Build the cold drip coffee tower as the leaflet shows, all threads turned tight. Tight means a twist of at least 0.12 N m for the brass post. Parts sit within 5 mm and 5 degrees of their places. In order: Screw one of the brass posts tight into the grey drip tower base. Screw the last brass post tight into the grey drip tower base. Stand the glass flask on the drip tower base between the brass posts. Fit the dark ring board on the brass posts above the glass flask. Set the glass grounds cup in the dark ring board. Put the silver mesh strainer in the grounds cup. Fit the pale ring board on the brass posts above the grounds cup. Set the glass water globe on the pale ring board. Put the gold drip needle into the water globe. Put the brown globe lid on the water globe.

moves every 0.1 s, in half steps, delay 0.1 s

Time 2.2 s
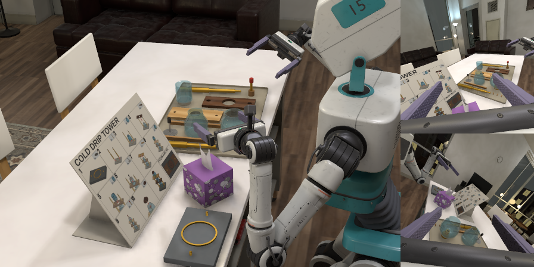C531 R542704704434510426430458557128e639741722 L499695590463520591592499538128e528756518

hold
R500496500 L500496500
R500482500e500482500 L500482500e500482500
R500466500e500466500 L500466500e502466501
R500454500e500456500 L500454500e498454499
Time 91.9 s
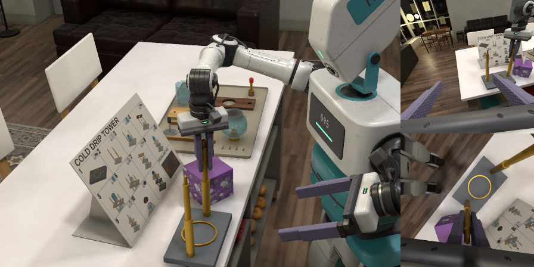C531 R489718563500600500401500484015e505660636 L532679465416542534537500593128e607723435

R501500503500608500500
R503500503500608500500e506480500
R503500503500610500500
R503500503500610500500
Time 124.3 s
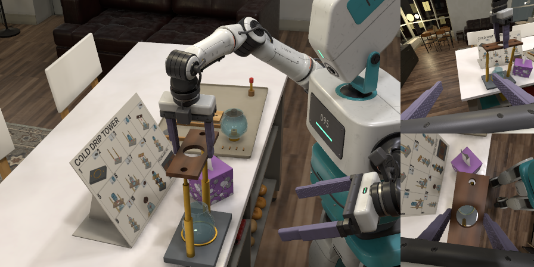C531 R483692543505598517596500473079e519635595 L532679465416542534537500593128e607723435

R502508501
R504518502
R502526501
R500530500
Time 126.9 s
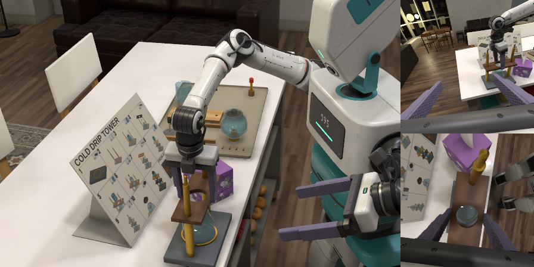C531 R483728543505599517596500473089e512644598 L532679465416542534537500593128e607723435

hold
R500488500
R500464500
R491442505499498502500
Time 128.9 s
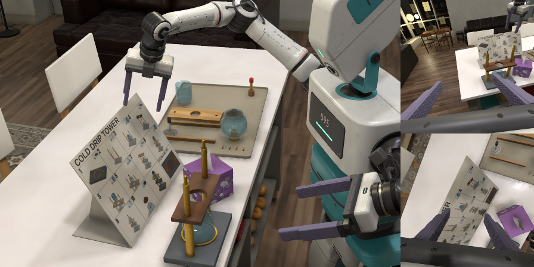C531 R443689608474595515597526502086e519635641 L532679465416542534537500593128e607724435

R498496610514490508500
R504500612514492508500e532526574
R510506612517492507500e532536574
R514510612517492507500
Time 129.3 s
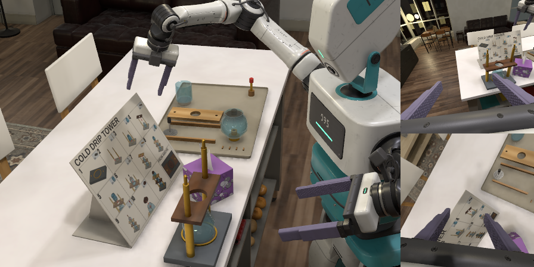C531 R443689633466591523594532512086e525640658 L532679465416542534537500593128e607724435

R518512609517492505500
R520518608520492504500e538546561
R523522607521494502500e537556558
R526528606521496502500e539554553
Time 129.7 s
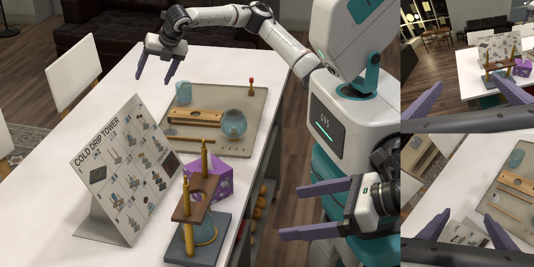C531 R447692657461586533591533523086e534650674 L532679465416542534537500593128e607724435

R526532604522494500500e540562549
R527534602522494498500
R530538601520496498500
R530540599520498498500
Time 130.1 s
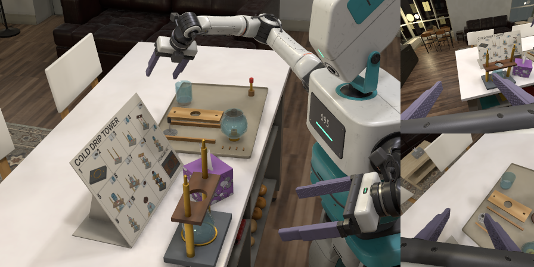C531 R453699680459580544590529532086e543663685 L532679465416542534537500593128e607724435

R532544600521498496500
R531546597522498494500
R530548595520498493500
R531552593520498493500
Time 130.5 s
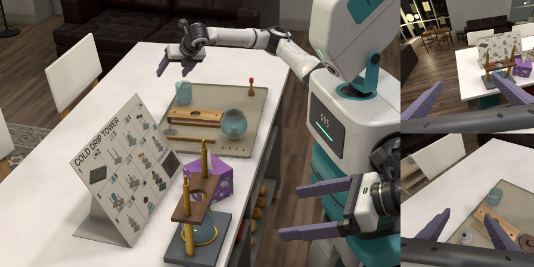C531 R460709702460573555590520538086e553678691 L532679465416542534537500593128e607723435

R533552594520498493500
R531552593518500492500
R532554591518500492500
R530554586518500492500e537512504
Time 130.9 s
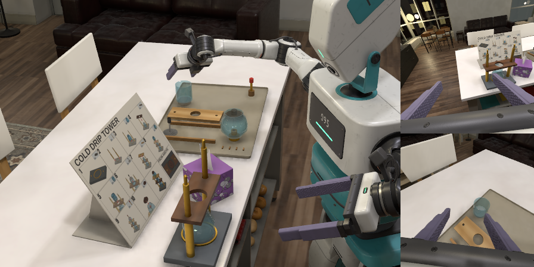C531 R467721723464567565591509541086e563688694 L532679465416542534537500593128e607723435

R526554578516500492500
R516548561511500494500
R504542538e504492502
R498530521e497490501
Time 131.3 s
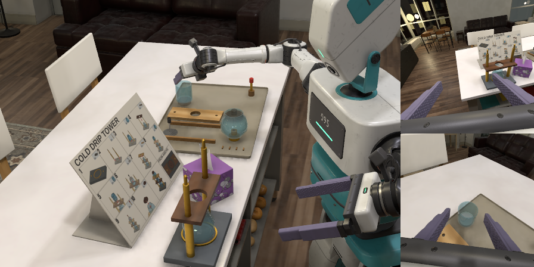C531 R472732739467562571591500542086e569690694 L532679465416542534537500593128e607723435

Re496496500
R500502500500500500500
hold
hold
R493514517
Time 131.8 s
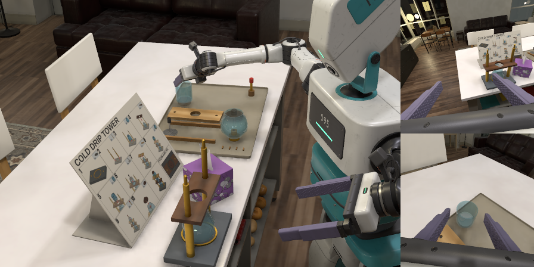C531 R471735740467562571591500542086e568689694 L532679465416542534537500593128e607723435

R486528533
R484536539
R483536536
R484530533
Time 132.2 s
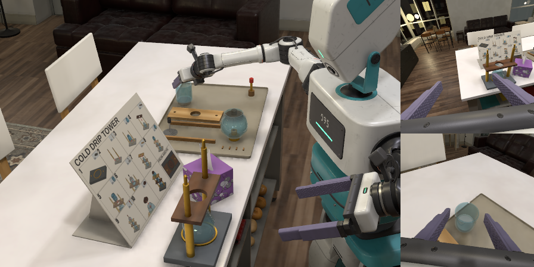C531 R469740746467562571591500542086e565687694 L532679465416542534537500593128e607723435

R487522525e475484498
R495512513e485490500
Re497496501
hold
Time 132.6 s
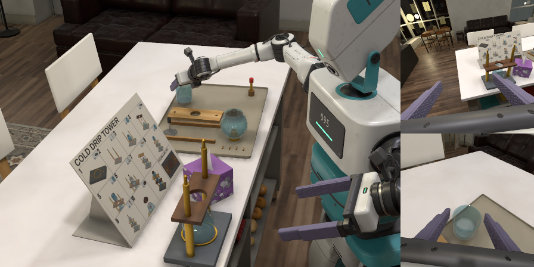C531 R466745752467562571591500542086e560684693 L532679465416542534537500593128e607724435

R500500500500500500495
hold
hold
hold
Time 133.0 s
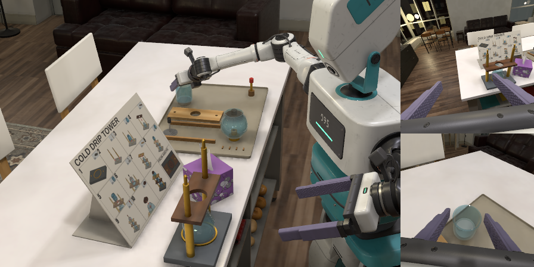C531 R466745752467562571591500542086e560684693 L532679465416542534537500593128e607723435

R500500500500500500495
hold
R500500500500500500495
hold
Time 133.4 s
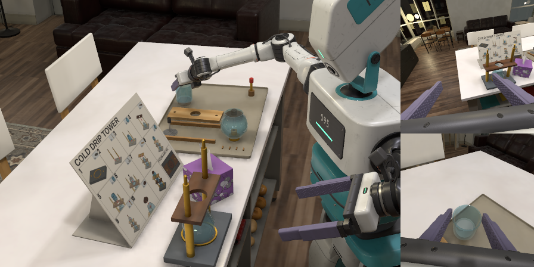C531 R466746752467562571591500542076e560684693 L532679465416542534537500593128e607723435

R500500500500500500495
hold
R500500500500500500495
hold
R500498500
R500486500
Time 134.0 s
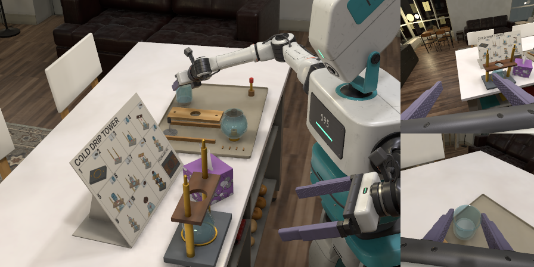C531 R466745752467562571591500542067e560684693 L532679465416542534537500593128e607723435

R500468500
R501456498
R501452498
R500458500
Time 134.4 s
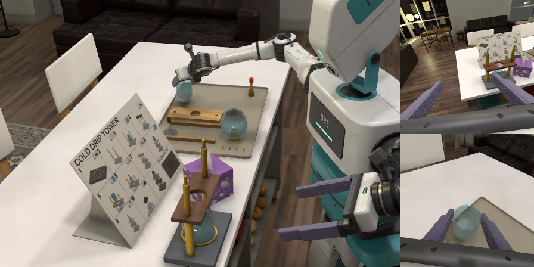C531 R466740751467562571591500542067e562684694 L532679465416542534537500593128e607723435

R500470500
R500484500
hold
hold
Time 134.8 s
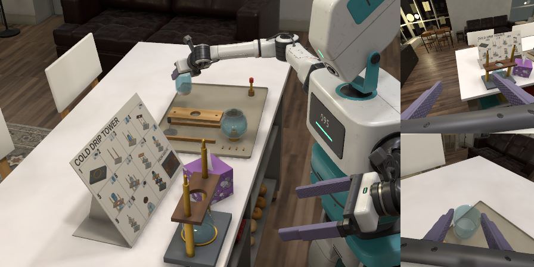C531 R466733751467562571591500542067e563684694 L532679465416542534537500593128e607723435

hold
R486482486502496501500
R474464468502490501500
R462448452500484500500
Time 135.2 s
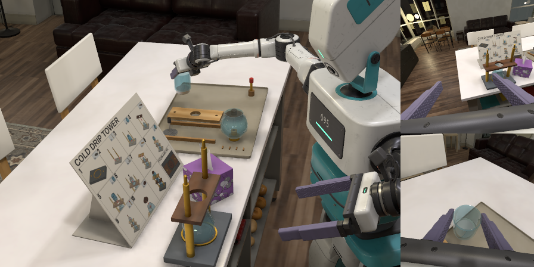C531 R464731749465561571590500544067e563684694 L532679465416542534537500593128e607723435

R455438442500482500500
R449432434500480500500
R447430428500480500500
R447430428500480500500
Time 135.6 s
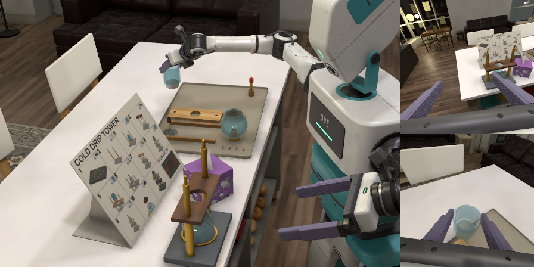C531 R454717736456562565583500556067e560683693 L532679465416542534537500593128e607723435

R449432425500478500500
R452434422500478500500
R453436420500478500500
R454438416500478500500
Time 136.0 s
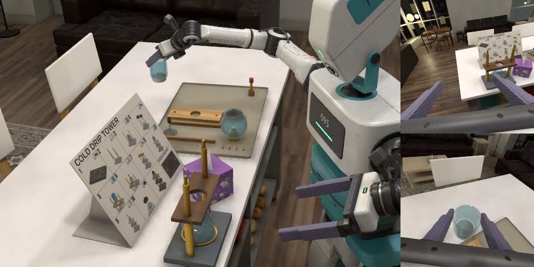C531 R443702719446562557572500569067e553679691 L532679465416542534537500593128e607723435

R458438413499478502500
R461442410501480503500
R464444409502480501500e466470482
R465446406500478500500e467466480
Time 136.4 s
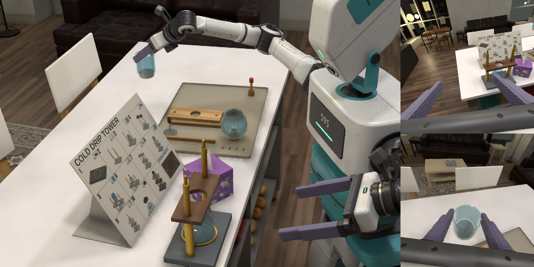C531 R434689699437561548560500580067e545674688 L532679465416542534537500593128e607723435

R469448403500478500500e470466479
R473454402500480500500
R477456399500480500500
R480460397500480500500
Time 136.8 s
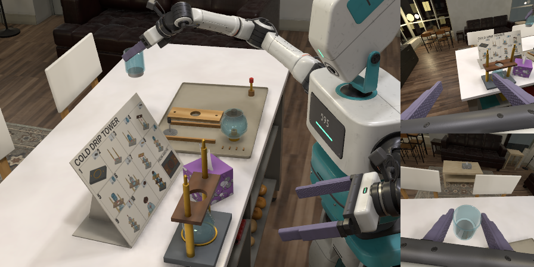C531 R428678678431562537547499588067e538667683 L532679465416542534537500593128e607723435

R483462394499480502500
R488466393499480502500
R491470390500480500500e474472470
R496472390500482500500e476470469
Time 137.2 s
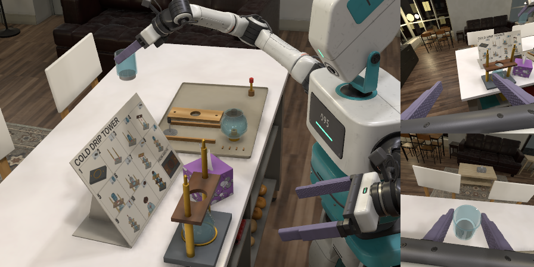C531 R425670654425561526533500594067e531662677 L532679465416542534537500593128e607723435

R500474390500482500500e477472467
R507480388500482500500e477476467
R511486390500484500500e477478467
R515490389500484500500e479480467
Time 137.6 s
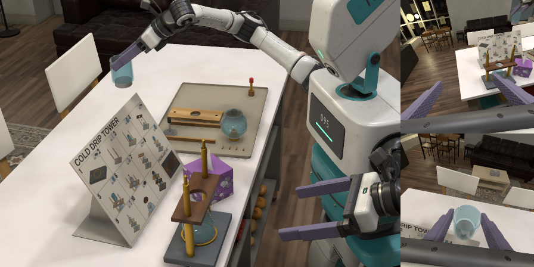C531 R425665629423561516520500598067e525655669 L532679465416542534537500593128e607723435

R522494390500484500500e480482466
R527498392498486499500e480482464
R532502392498488499500e481482462
R535506393500488500500e481484462
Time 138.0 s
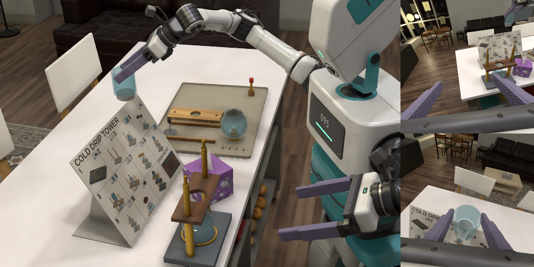C531 R430665605422562507509500600067e521651661 L532679465416542534537500593128e607723435

R540510398500488500500e482484460
R547514402500490500500e484482459
R550518404500492500500
R555522408500494500500
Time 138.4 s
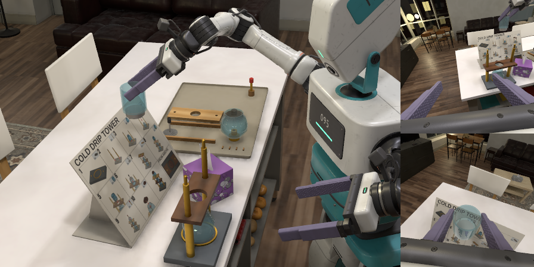C531 R440667583421562501501500600067e517647652 L532679465416542534537500593128e607723435

R560526412500494500500
R565528416
R568532420500496500500
R572534426500498500500e492484440
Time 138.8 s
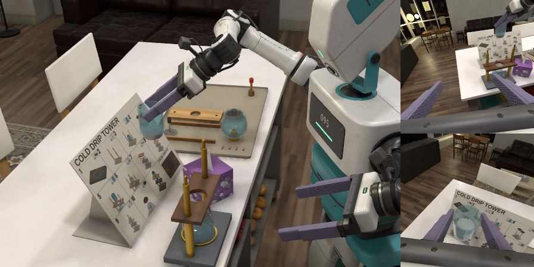C531 R454674563421561498498500600067e513644640 L532679465416542534537500593128e607723435

R576536432e495482438
R579538440498502499500
R583542446500504500500
R586544449501506498500e509478420
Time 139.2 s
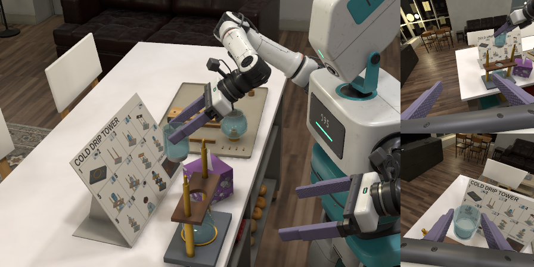C531 R471682549421561498498500600067e511641626 L532679465416542534537500593128e607723435

R590542455501508498500e532454418
R592542465500510500500e544448419
R584544474500510500500e549456423
R539546490498510499500e527482451
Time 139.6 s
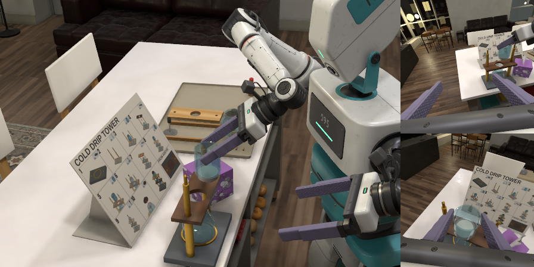C531 R491692540421561504505500600067e517633608 L532679465416542534537500593128e607723435

R486544507499508497500e497508486
R447536517499504497500
R433526520
R448526515500500500500
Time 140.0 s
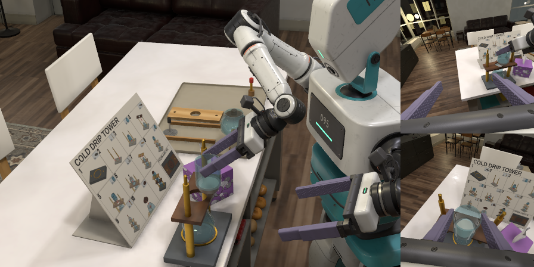C531 R486701541422562507510500600067e519632603 L532679465416542534537500593128e607723435

R471528507
R488520502
R497506501
hold
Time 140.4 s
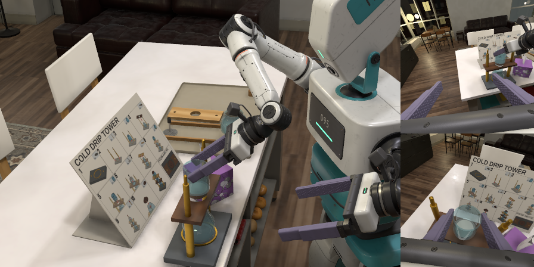C531 R481706543422562507510500600067e515636605 L532679465416542534537500593128e607723435

hold
R500506500
R498516499
R498520499
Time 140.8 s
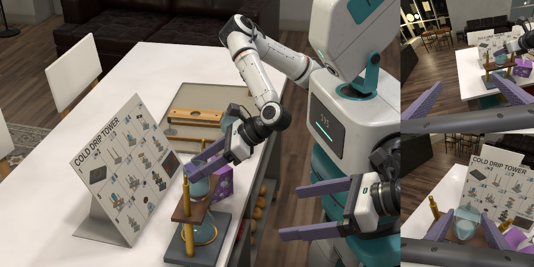C531 R480707543422562507510500600067e515636605 L532679465416542534537500593128e607723435

R501518498
R500516500
R500514500
R500508500
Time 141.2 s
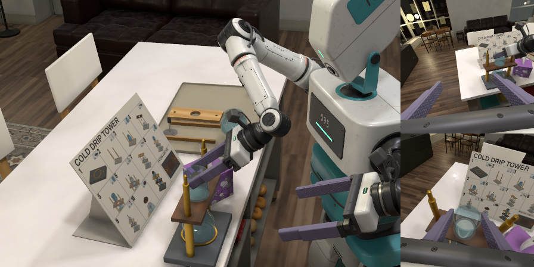C531 R480711543421561507510500600067e514638604 L532679465416542534537500593128e607723435

hold
hold
R502502501500500500515
hold
hold
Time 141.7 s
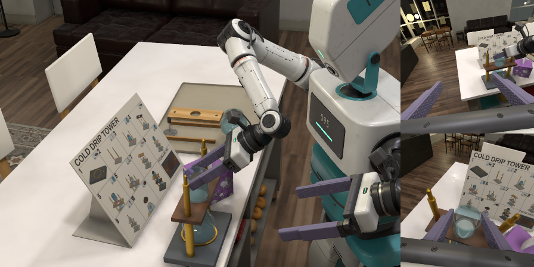C531 R480711543421561507510500600071e514639603 L532679465416542534537500593128e607723435

hold
R510494498
R529482497
R540466497502498496500
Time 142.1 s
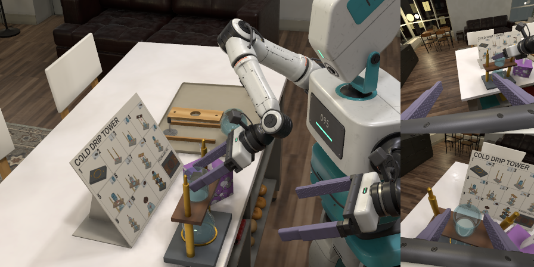C531 R482710543421561507509500600082e514639603 L532679465416542534537500593128e607723435

R537448500506496492500
R507438509511494485500
R462436519515492478500
R433438526517490475460
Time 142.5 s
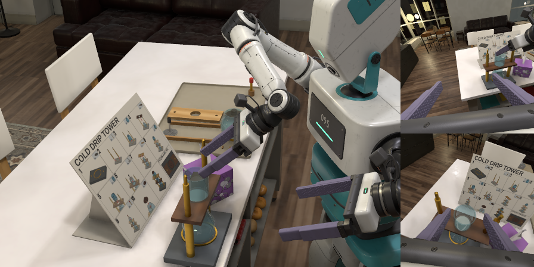C531 R486699544427567508505494600082e517634607 L532679465416542534537500593128e607723435

R425440534515488474460
R428442544513488473460
R431450556513488473500
R434460566511488474460
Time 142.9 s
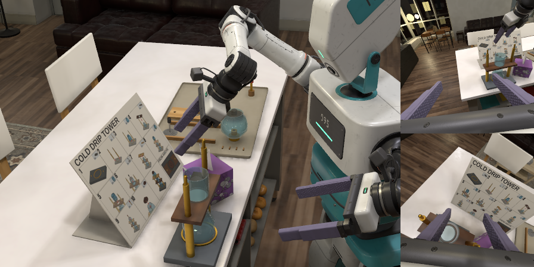C531 R470686552442581511494483598070e515634619 L532679465416542534537500593128e607724435

R439468574508488475476
R448476584505490478500
R454484591502490479500e501510550
R462494597499492480500
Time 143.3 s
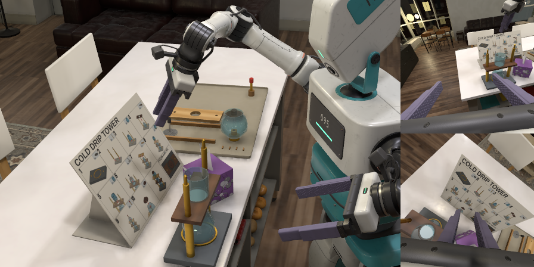C531 R458679569457590511483480596035e514637628 L532679465416542534537500593128e607724435

R470502598496494483500
R476512600495496485500
R484518602495496487500
R490524602493498491500
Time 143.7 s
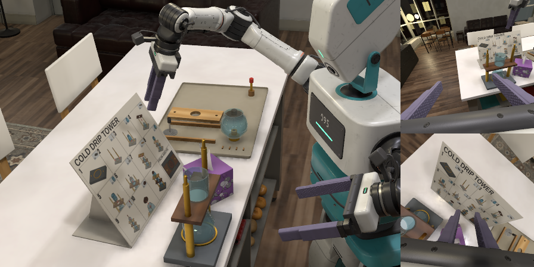C531 R451681592469595506476486596035e515642641 L532679465416542534537500593128e607724435

R496530600492500492500
R498536599492500494500
R503540597491502496500
R506542596492504499500
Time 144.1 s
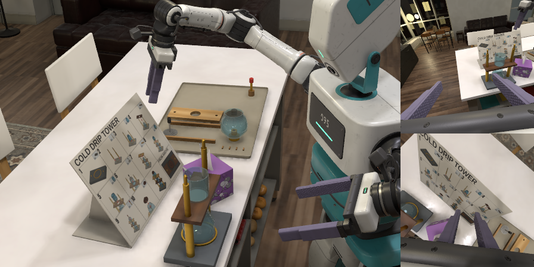C531 R450688614474597499475494597035e519650658 L532679465416542534537500593128e607724435

R509544594493504501500e545538568
R511548593492506503500
R512550591494506504500
R515552590495506507500
